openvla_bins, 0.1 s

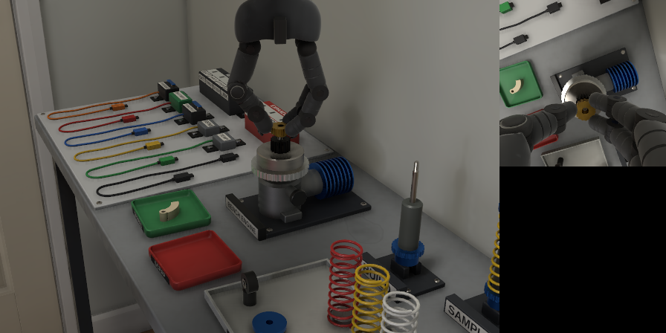R 39 -65 983, 2 89 45, 100 -3 2, 14, tips 0 -19 177, 15 17 178, -15 19 177. Camera 529, -1 -90 -45

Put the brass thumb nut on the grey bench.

129 128 128 128 115 121 1 128 128 128 128 128 128 128 128 128
